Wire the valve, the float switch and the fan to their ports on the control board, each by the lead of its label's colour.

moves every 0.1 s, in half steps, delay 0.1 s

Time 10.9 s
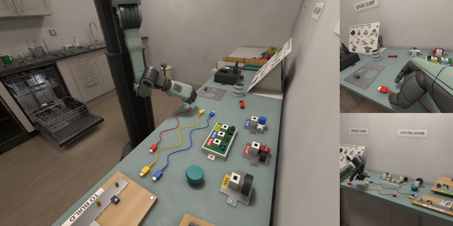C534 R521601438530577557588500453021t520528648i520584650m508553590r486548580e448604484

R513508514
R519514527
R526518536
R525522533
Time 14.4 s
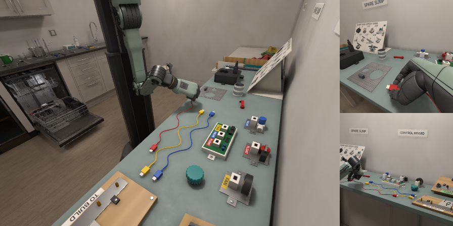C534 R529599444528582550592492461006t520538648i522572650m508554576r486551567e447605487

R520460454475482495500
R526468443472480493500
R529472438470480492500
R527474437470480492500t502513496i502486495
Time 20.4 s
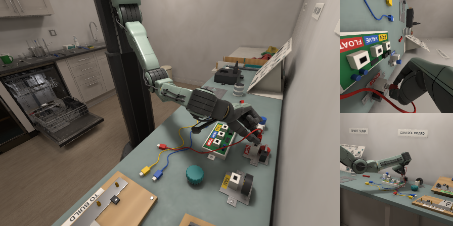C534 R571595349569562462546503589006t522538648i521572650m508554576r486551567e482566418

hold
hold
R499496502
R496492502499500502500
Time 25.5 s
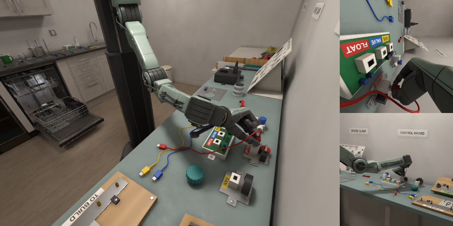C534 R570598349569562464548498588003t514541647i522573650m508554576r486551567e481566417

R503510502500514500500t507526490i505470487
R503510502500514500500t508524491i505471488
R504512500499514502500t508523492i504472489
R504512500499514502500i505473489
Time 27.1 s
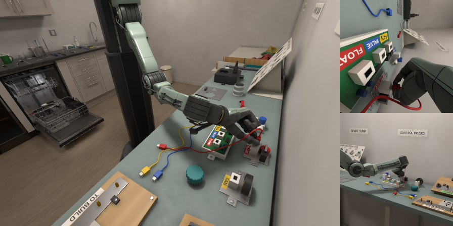C534 R570600349567561459556493582001t511543646i522573650m508554575r486551567e479570421

R498528492508502498500i506462482
R500530493505500499500
R502532492
R502534492
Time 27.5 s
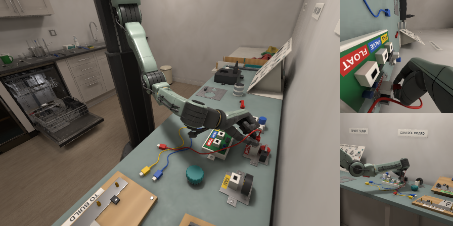C534 R570601349570560461556488582000t510545645i521574651m508554575r486551567e479570420

R501534494
R503534495
hold
hold
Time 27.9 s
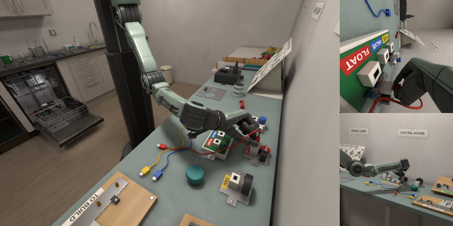C534 R570601349570560461556488582000t510545645i521574651m508554575r486551567e479570420

R502536492506500501500t513532486i508457478
R502538489512500500500t514533486i509456478
R500538488513500498500
R500538488510500499500
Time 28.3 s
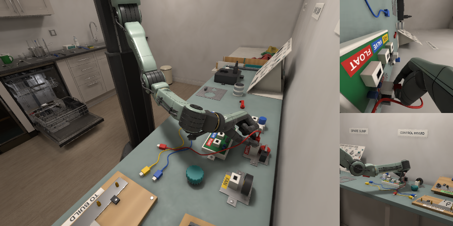C534 R569602349572560465555480581000t508547644i521576651m508554576r486551567e478568419

R502538489
R504534493
hold
hold
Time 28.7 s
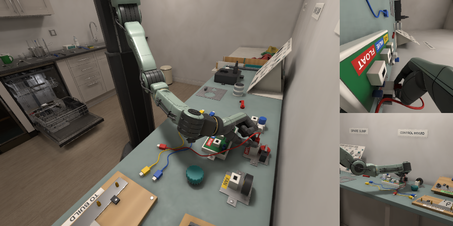C534 R569602348573559466555479581000t508547644i520576651m508554575r486551567e478567418

R505524496t514526490i508459481
R506514497t513519494i506465486m500500499r500501499
R506506497t513513498i505472491
R505502499t511508499i502478493
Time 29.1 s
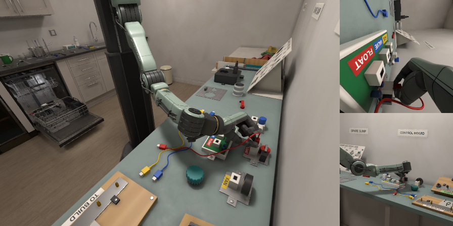C534 R569601348572560466555479581001t511545646i523575651m508554575r486552567e478568418

R505504499t510507499i501482494
Rt509506499i501485495m500500501
Rt508506499i502487496r500500501
R501506498t506506499i501488497
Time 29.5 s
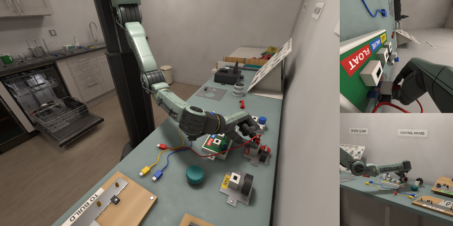C534 R570601349572561466555480581004t514540648i522573651m508554575r486552567e478568418

Rt505506499i501490497
Rt504504499i501492498
Rt501502500i500497500
Rt500501500i500501500
Rt500499500
R501506498i500500499
Rt500498500i500500499
Rt501496500i500502500
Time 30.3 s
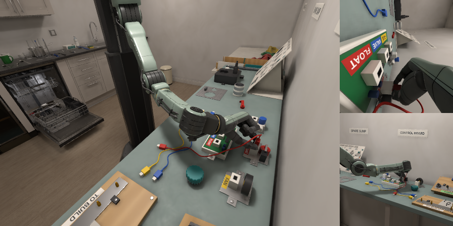C534 R570602348572561466555480581007t514538648i521575651m508554576r486552567e478568418

Rt502492500i499507499m500498503r500498503
Rt505487500i499511499m500499504r500497507
Rt505490501i498511499m500499509r500497508
Rt503496501i499504500r500498508
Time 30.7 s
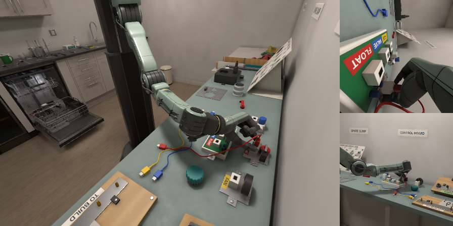C534 R570602348571561466555480581023t518527648i520586650m508553580r486549574e478568418

Rt501501500i500499500m500500508
R498496499500502500500m500500503r500500503
R495492501502506501500t500502500i500498500m500500503r500500502
R489486507502512501500m500500502
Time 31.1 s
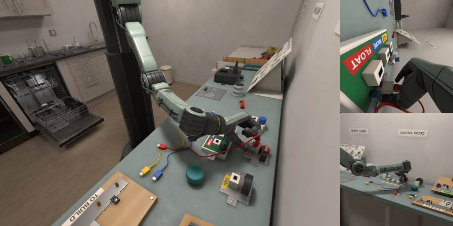C534 R570602348571561465556480580022t519528648i520585650m508552587r486548579e478569419

R484474512503520499500
R480468514503524499500
R477466516503528502500
R475466515503532502500
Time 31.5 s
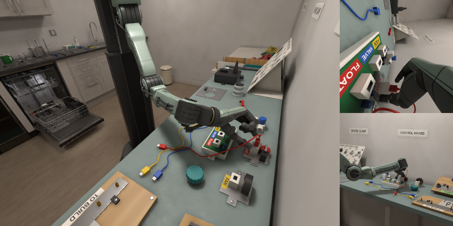C534 R565595351563563455570479568021t519528648i520585650m508552589r486548580e474580429

R473468514504534500500
R471474513504536500500
R469484510504536500500
R470492508504536500500
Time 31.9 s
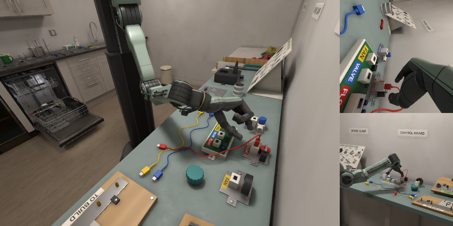C534 R557589353548566442586477546021t519528648i520585650m508552589r486548580e470588440

R469496505503538502500
R470498503505538503500
R470498503506536501500
R470498503503536502500
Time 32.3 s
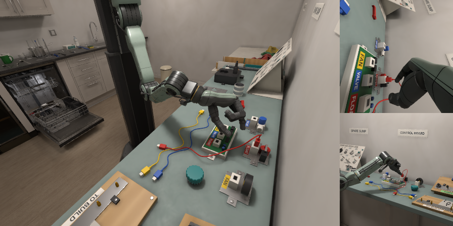C534 R551589353532569434595477522021t519528648i520585650m508552589r486548580e468593449

R470498503503538502500
R470498503503538502500
R470498503505538503500
R470498503505538503500
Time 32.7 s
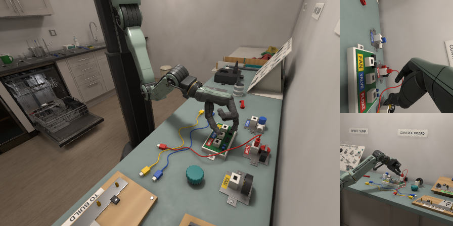C534 R543589354511571431597478494021t519528649i520585650m508552589r486548580e468596455

R469498501503536502500
R471500502503536502500
R471498502505538503500
R469498501505538503500
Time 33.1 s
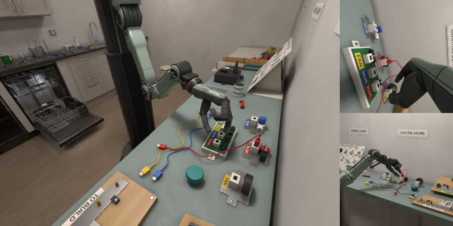C534 R534588354489574434591480462021t519528649i520585650m508552589r486548580e469597458

R469498501505538503500
R469498501505538503500
R470496499505538503500
R470498499505538503500
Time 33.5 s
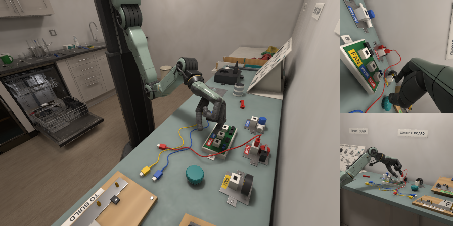C534 R527588355470576443576483437021t519528649i520585650m508552589r486548580e473596457

R470498499505536503500
R469498498505536503500
R469498498505538503500
R470498499505538503500
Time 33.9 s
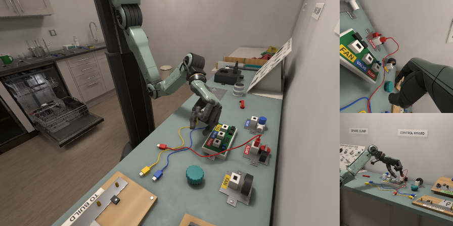C534 R520587355456578455559487420021t519528649i520585650m508552589r486548580e478593455

R469498498505536503500
R469498498505536503500
R467498497505538503500
R467498497505538503500
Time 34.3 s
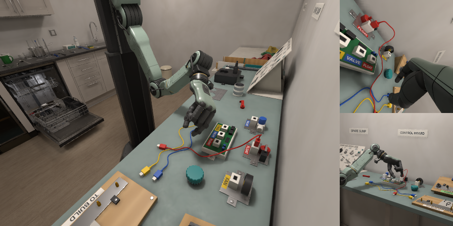C534 R512587355444578472534491406021t519528649i520585650m508552589r486548580e482589450

R467498497506538501500
R467498497506536501500
R467500497505536503500
R467504497505536503500
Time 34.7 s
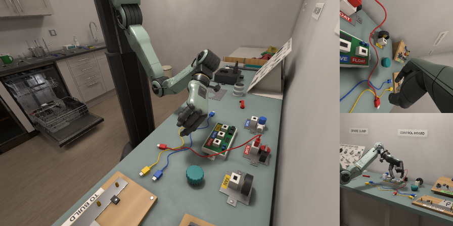C534 R504587356438578495503495400021t519528649i520585650m508552589r486548580e486585444

R471514497505534503500
R476524498505532503500
R479534500503528502500
R486536501502524501500
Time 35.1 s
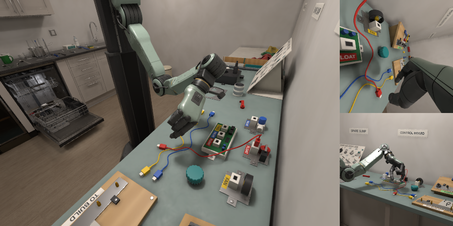C534 R498591356437577511481498402021t519528649i520585650m508552589r486548580e487581439

R493532500502516501500
R496520500503510499500
R497510501
hold
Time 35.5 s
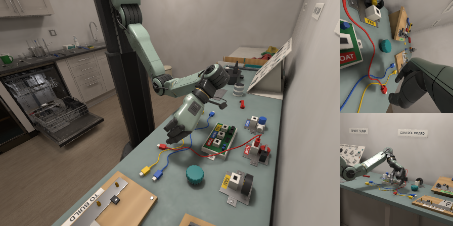C534 R497597357439577520470500405021t519528648i520585650m508552589r486548580e487580438

hold
hold
R496508500
R488516500500498500500
